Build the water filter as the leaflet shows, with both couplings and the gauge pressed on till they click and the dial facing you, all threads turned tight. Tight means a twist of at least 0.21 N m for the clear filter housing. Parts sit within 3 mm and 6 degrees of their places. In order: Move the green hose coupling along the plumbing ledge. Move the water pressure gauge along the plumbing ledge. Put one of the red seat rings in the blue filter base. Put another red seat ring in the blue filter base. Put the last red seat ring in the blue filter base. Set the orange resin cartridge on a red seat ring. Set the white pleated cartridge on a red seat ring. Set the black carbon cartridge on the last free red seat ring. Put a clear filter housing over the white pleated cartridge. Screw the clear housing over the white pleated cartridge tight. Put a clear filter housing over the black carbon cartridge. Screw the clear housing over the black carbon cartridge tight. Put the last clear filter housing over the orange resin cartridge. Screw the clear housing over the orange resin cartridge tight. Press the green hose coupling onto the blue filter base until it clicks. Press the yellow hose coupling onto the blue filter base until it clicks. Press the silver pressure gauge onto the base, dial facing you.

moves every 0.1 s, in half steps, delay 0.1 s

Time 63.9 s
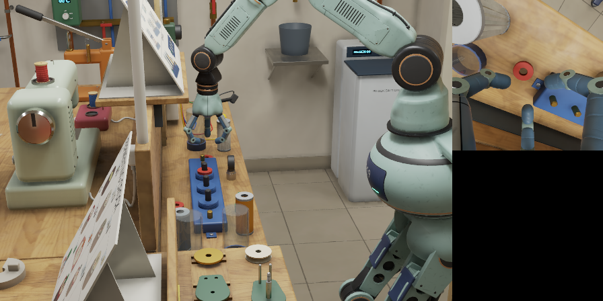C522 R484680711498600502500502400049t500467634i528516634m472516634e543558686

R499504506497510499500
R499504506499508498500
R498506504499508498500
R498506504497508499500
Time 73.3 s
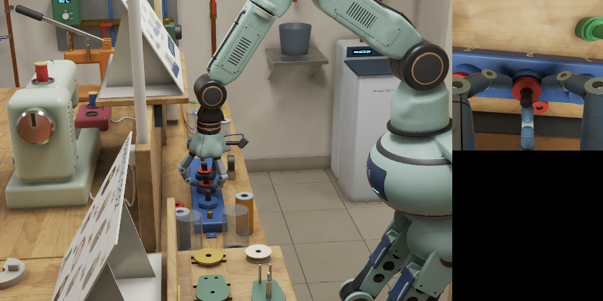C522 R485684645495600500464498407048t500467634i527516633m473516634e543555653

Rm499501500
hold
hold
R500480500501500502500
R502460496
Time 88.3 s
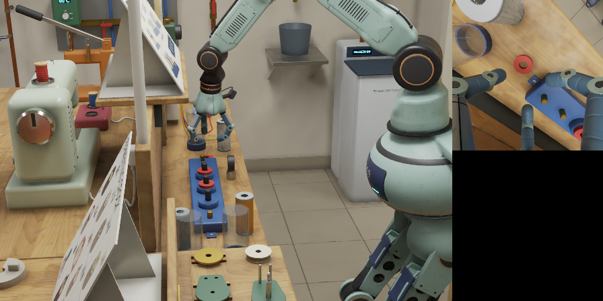C522 R484677709493599510523511403054t500463639i529517635m471517635e546553683

R499504506497512499500t500498502i499500499m500500499
R499504506497512499500t500500499
R500506504496510498500t500501498i499499500m501499500
R499506503496510498500t500503499i496497499m504498499
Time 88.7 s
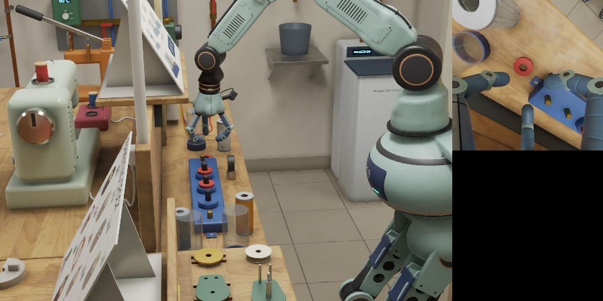C522 R484678710495600508515509402050t500465637i528516633m472516633e545555684

R498506504494512499500t500501498i501500501m500500501
R499506506497512499500i502501501
R499506506497510499500
R498504504496510498500t500500499
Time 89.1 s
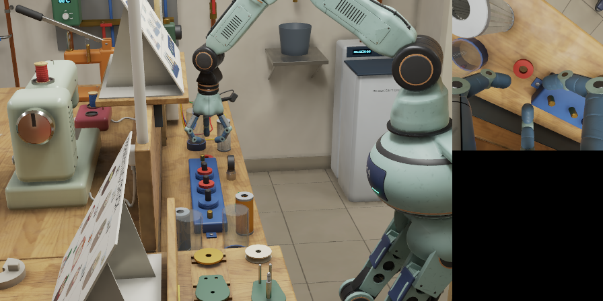C522 R484679711497600506507506400048t500467634i528516634m473516634e544557685

R498504504496510498500
R499506506497510499500
R499506506497510499500
R499504506497510499500
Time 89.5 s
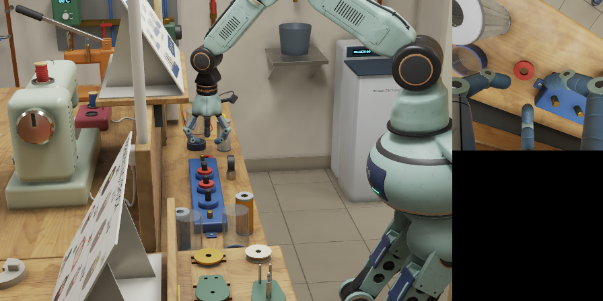C522 R483680711498600503499503400049t500467634i528516634m472516634e543558687

R499504506497508499500
R499506506496508498500
R498506504496508498500
R498504504497506499500
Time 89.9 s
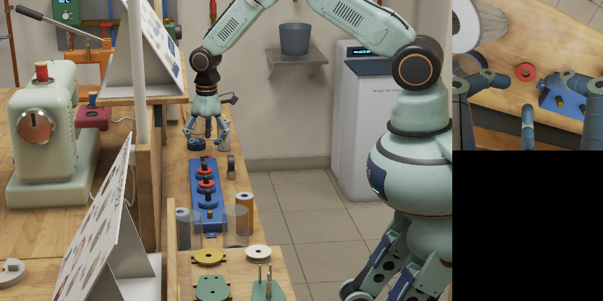C522 R483681713500600500492500400049t500467634i528516634m472516634e542560688

hold
hold
hold
R497518499
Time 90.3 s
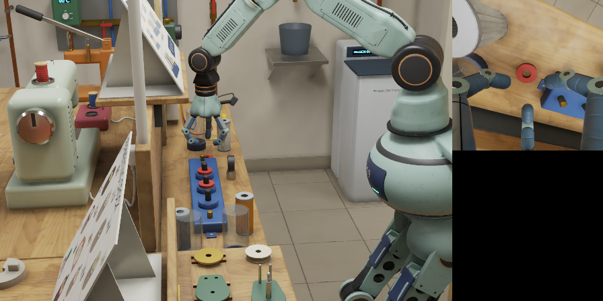C522 R483682713500600500491500400049t500467634i528516634m472516634e542561688

R496538500
R496550500
R497548502
R500542500
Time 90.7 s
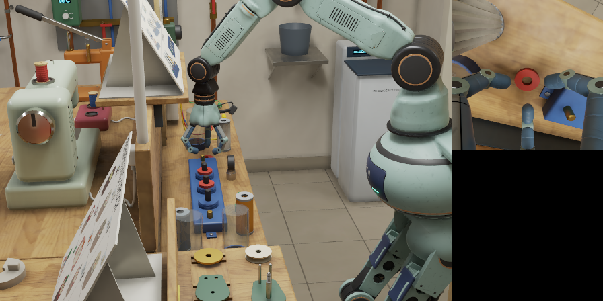C522 R482691713500600500491500400049t500467634i528516634m472516634e539567690

R502532499
R500516500
hold
hold
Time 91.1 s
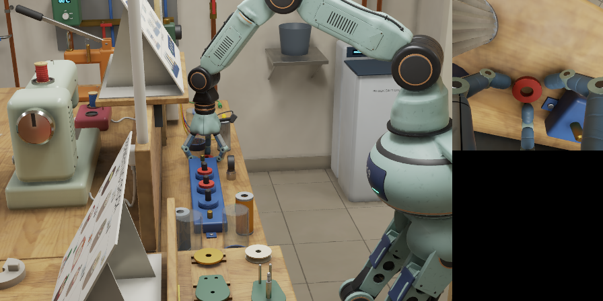C522 R482695713500600500491500400049t500467634i528516634m472516634e537570690

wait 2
R500502500t500505499i496498499m503498499
hold
Rt500504499
Ri495497499m505497499
Rt500505499m505497499
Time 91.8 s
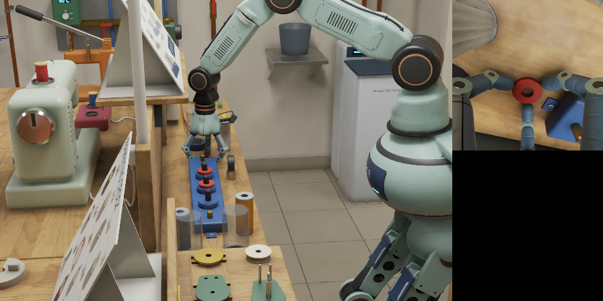C522 R482695713500600500491500400041t500472633i525514633m475514633e537570690

Rt500507500i495497500m505497500
Rt500502500i498499500m502499500
Rt500500499i497498498m503498498
R500502500t500501498i495497497m505497497
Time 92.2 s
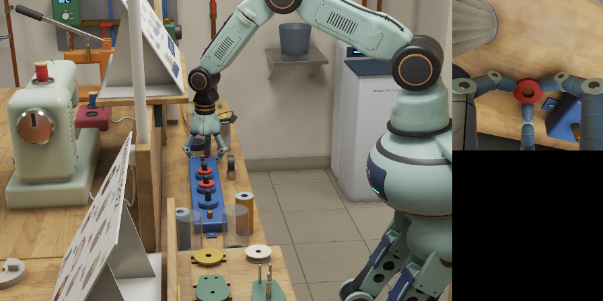C522 R482695713500600500491500400035t500474633i522513633m478513633e537570690

Ri496497497
R500502500i496498498m504498498
hold
R500502500
hold
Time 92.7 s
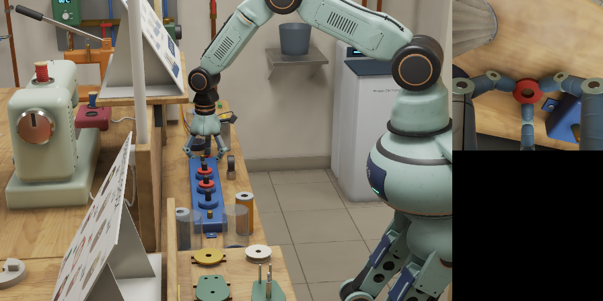C522 R482696713500600500491500400034t500474632i521512632m479512632e537570690

hold
R500502500
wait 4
R500504500
hold
hold
R500494500
R500484500
R501476497
R503470493
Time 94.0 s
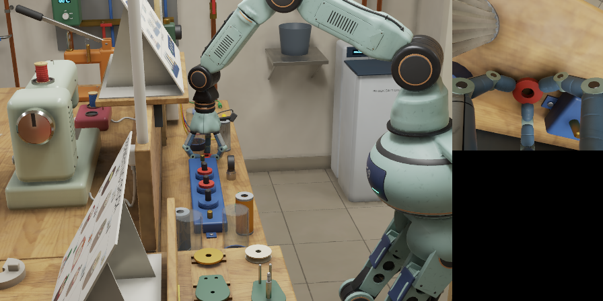C522 R482692713500600500491500400034t500474632i522512632m479512632e538568690

R509458477500498500500
R518444458501492502500
R526440436501486502500
R530444420500480500500
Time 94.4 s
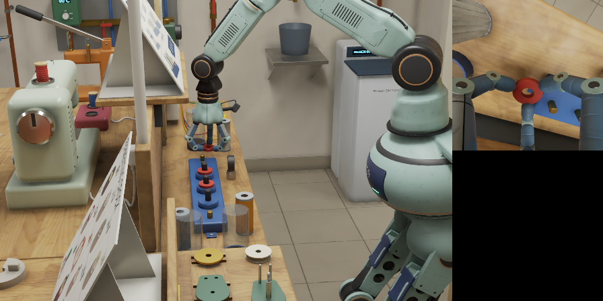C522 R486682704499600501496500400034t500474632i522512632m479512632e543557684

R527452407500476500500
R523462402501474502500
R518472398501472502500
R516478395501472502500
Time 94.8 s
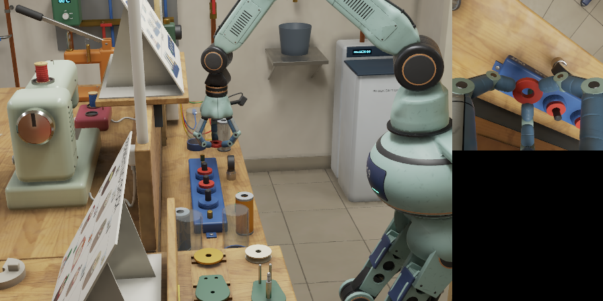C522 R492673681497600502518502402034t500474632i522512632m479512632e550546672

R511486394498472501500
R505494392498472501500
R500500391499474503500
R492502394499474503500
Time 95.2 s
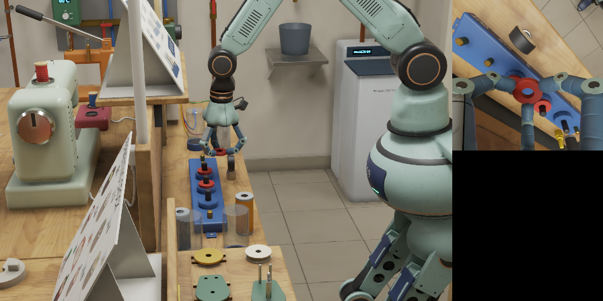C522 R493672657494600501538503407034t500474632i522512632m479512632e553543661

R487506394499474503500
R486510395499478503500
R481514396498484501500
R477514401498488501500
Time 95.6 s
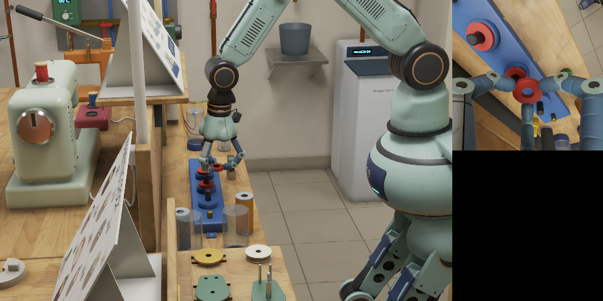C522 R490673637493600500550504414034t500474632i522512632m479512632e550546650

R479514419
R482512438500498500500
R490506469
R496502490
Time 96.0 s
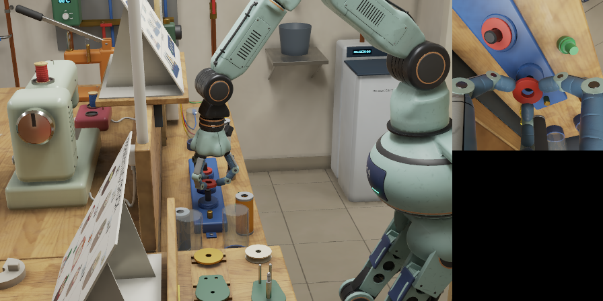C522 R486676624494600501553504415034t500474632i522512632m479512632e548551643

R500498500498500501500
hold
R500500500
R500504500
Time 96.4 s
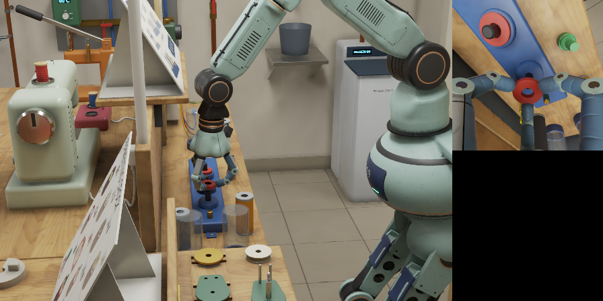C522 R486676624493600500553504415034t500474632i522512632m479512632e548551644

R502508499501500502500
R503510501
R500510500
R500510500
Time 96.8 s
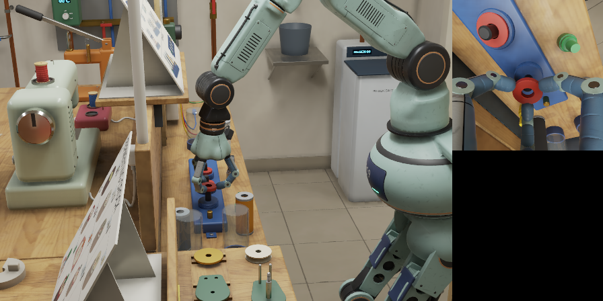C522 R487678624492600501553505415034t500474632i522512632m479512632e547552643

R500510500
R500510500
R500510500
R500512500
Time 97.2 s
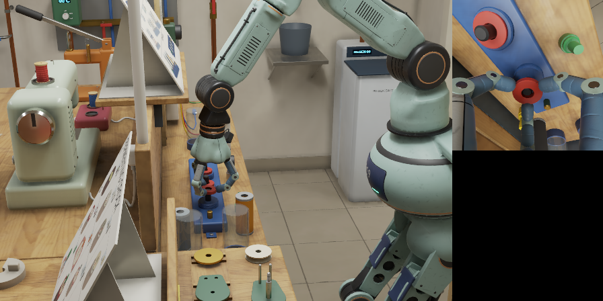C522 R486680624492600501553505415034t500474632i521512632m478512632e546553643

R500512500
R501510502
R501510502
R502510499
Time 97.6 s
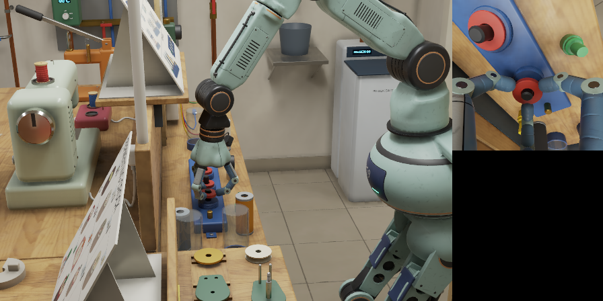C522 R486682624492600501553505415034t500474632i521512632m478512632e545554643

R502510499
R500510500
R501510502
hold
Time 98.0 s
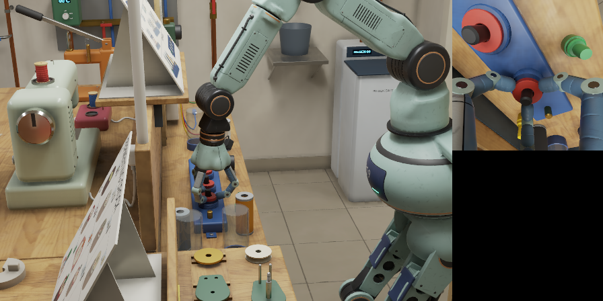C522 R486684624492600501553505415034t500474632i521512632m478512632e544556642

hold
hold
Rt500501499i498500499m502499499
Rt500501500i500500501m501500500
Rt500498500i502501500m498501500
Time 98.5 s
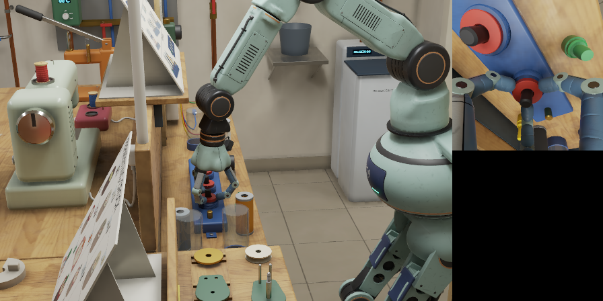C522 R487684624492600501553505415036t500473632i521513633m477512633e544556642

Rt500496500i504502500m497502500
Rt500493502i507504501m494504501
Rt500495501
Ri504502501
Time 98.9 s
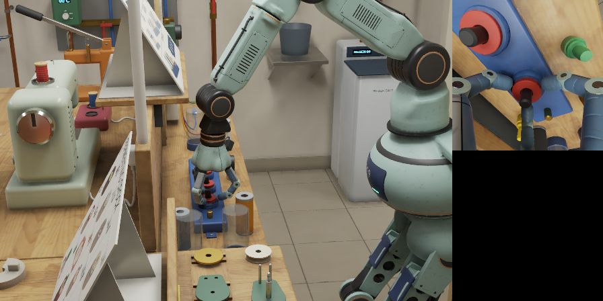C522 R487684624492600501553505415049t500467634i528516633m472516634e544556642

hold
hold
hold
R499482498
R502464496498500501500
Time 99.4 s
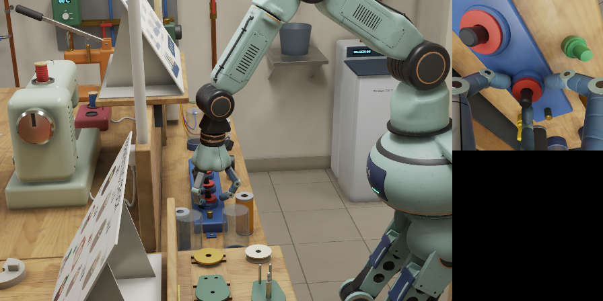C522 R486683624492600501553505415050t500467633i528516634m471516634e545555642

R515456490498500504500
R527460483
R541472479
R551486480
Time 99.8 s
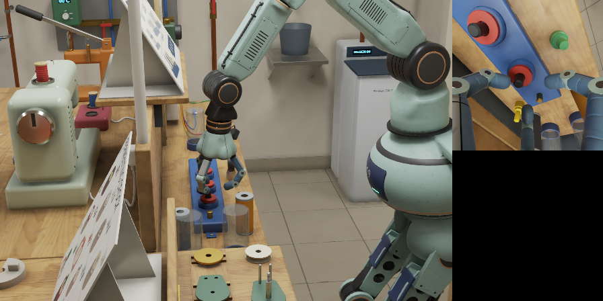C522 R492675621490600500552505415050t500467633i528516634m471516634e551547642

R547502480501500497500
R534512483502500496500
R517512489
hold
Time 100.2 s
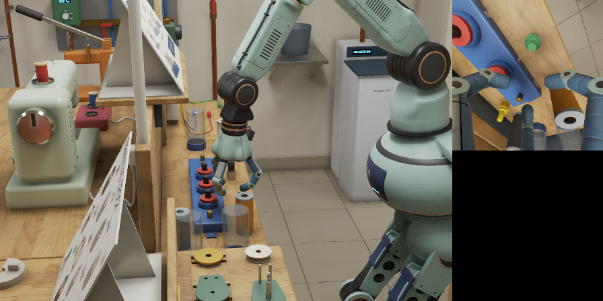C522 R500676617492600501553505415050t500467633i528516634m471516634e554546640

R500500500499500498500
hold
hold
Rt500500501
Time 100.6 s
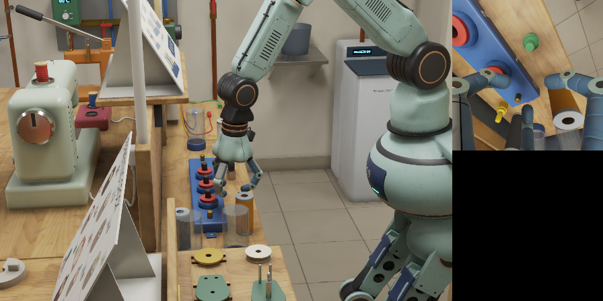C522 R500676617492600500553504415050t500467634i528516634m471516634e554546640

Rt500494505i505503505m495503505
Rt500479513i519511513m482511513
Rt500466513i530518513m470518513
Rt500463508i535520508m465520508
Rt500472501i523513502m477513502
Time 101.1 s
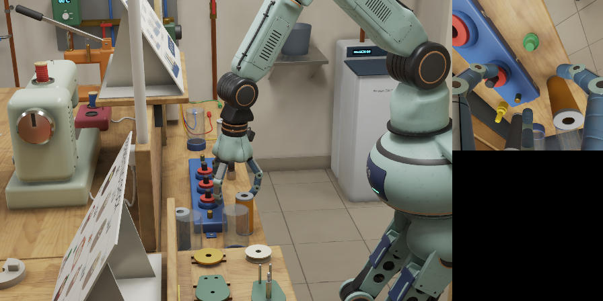C522 R500676617492600500553504415116t500434648i557533648m443533648e554546640

Rt500484498i514508498m486508498
Ri505503499
Rt500497499
hold
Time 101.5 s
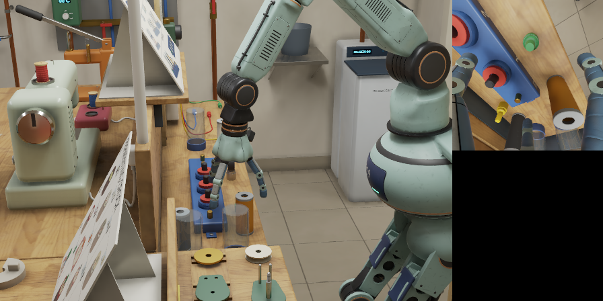C522 R500676617492600500553504415142t500418646i571541647m429541647e554546640

R500498500498502501500t500505501i495497500m505497500
R501488502493518504500t500514500i490494500m511494500
R501476502486534509500i490495500
R504468502483544511500t500509499i491495499m510495499
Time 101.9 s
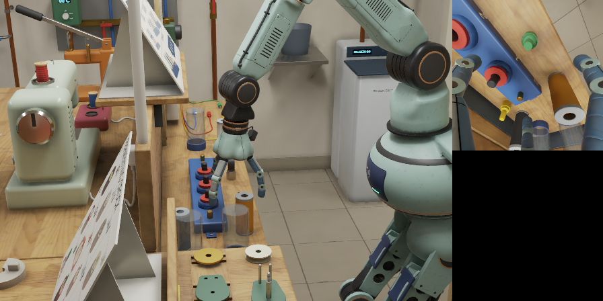C522 R500672618488599495537500407124t500431647i561535647m439535647e556543642

R504464502481550512500t500505500i491495500m510494500
R504466502480552513500t500504500i491494500m510494500
R506468501479552511500t500505500i490494500m511493500
R506468501478552509500t500506500i490494500m510494500
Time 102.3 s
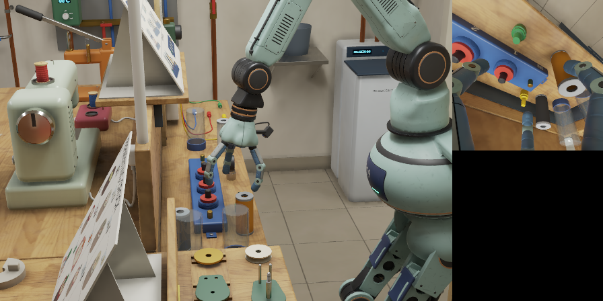C522 R500665618476596488500487401101t500437647i550529647m452528647e563536646

R506468501478550509500t500508500i490495500m510494500
R506470501477550508500t500509500i490494500m511494500
R507470500477550508500t500509500i490494500m504498500
R507470500475550509500t500509500i496497500m504498500
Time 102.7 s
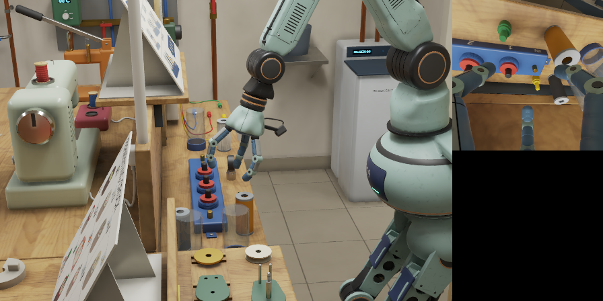C522 R501658618464592483464469412078t500448647i538522647m461522647e570531648

R507470500472550508500t500508500i496498500m503498500
R509472499471548507500t500506500i499500500m501500500
R510472496471548507500t500502500i493496499m506497499
R507472493469546508500t500504500i499499500m502499500
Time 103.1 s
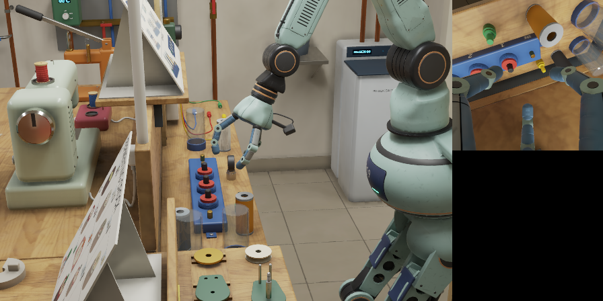C522 R503652618452585480438450439068t500454647i534520647m465521646e577527651

R509472492469546508500t500502500i498499500
R511474488467546507500t500507499i495497499m505496499
R513476483465544505500t500501500i499500500m501499500
R514484477464542504500t500502500i502501500m499501500
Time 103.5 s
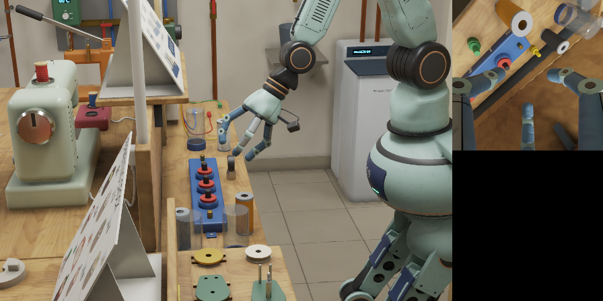C522 R505646615441577478426437477061t500459646i532518646m468519646e582525651

R515492471463542502500
R517504470462542500500
R518514472464542499500
R519524474463544497500
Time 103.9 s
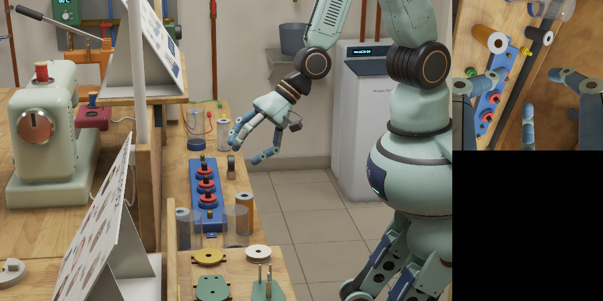C522 R508647609434572477425436515065t500459647i535520647m465520646e582525648

R520528475463544497500
R522532479466542498500
R524534482466542498500
R524538485466540498500
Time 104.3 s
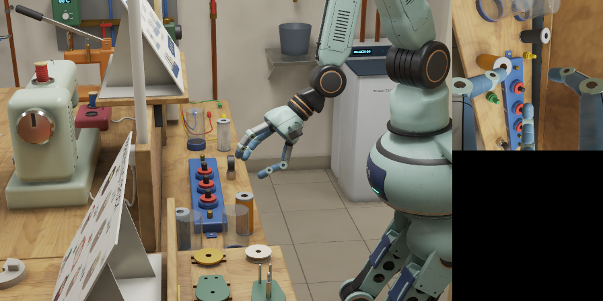C522 R513654605429568482435447555065t500459647i535520647m465521646e577530639

R522538486469536500500
R520536490475532502500
R517532494479528501500
R511520495487518501500
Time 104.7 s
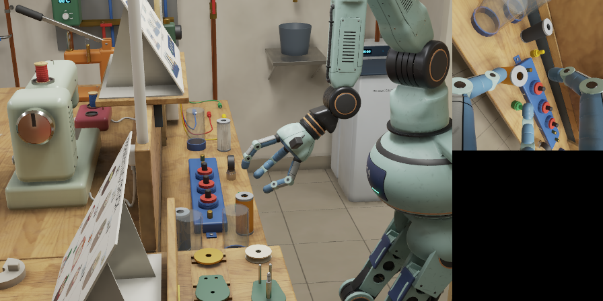C522 R517661603425565487452460578065t500459647i535520647m465521646e572536628

R503506498496506500500
hold
hold
R485514502
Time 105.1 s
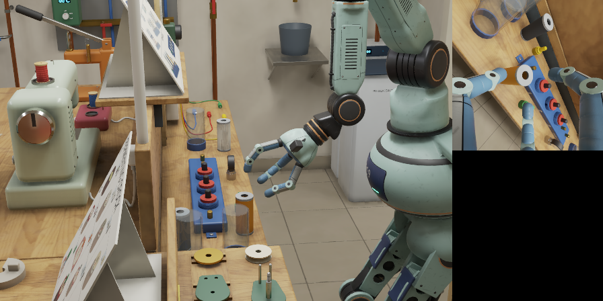C522 R517662603424564488454462580065t500459647i535520647m465521646e572537627

R472530504500498500500
R462536500
R460534497
R466530495
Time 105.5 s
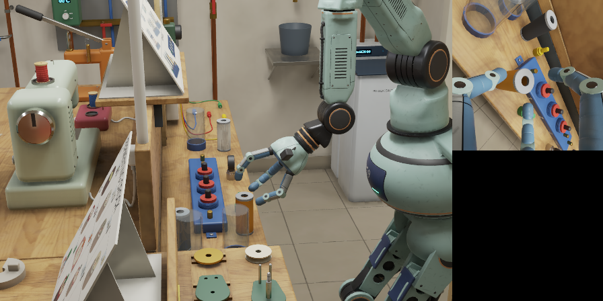C522 R509670603424564487454462580065t500459647i535520647m465521646e564544625

R476520496
R487510499
hold
hold
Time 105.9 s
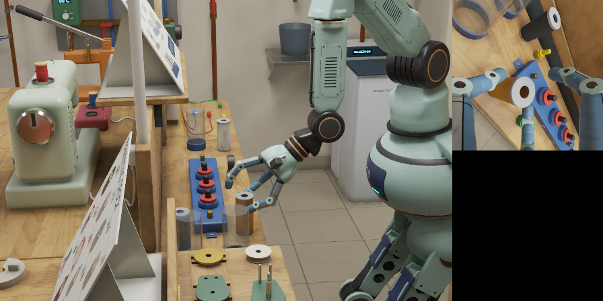C522 R507672602424564487454462580065t500459647i535520647m465521646e561546624

Rt500506500i495497500m505497500
Rt500512500i490494500m510494500
Rt500512500i490494500
hold
Rt500504498i495497498m505497498
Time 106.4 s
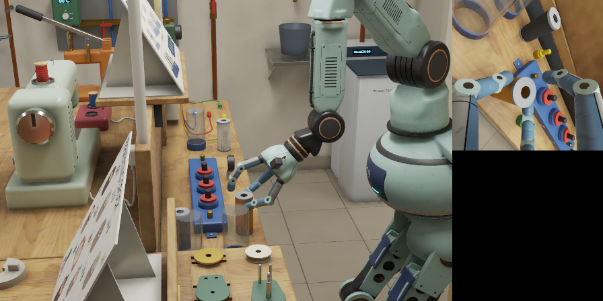C522 R507672602424564487454462580045t500469647i526515647m473517647e562546624

Rt500509496i489494495m512492495
Rt500514494i484491492m519488491
Rm517488493
Rt500515495i491495496m515485493
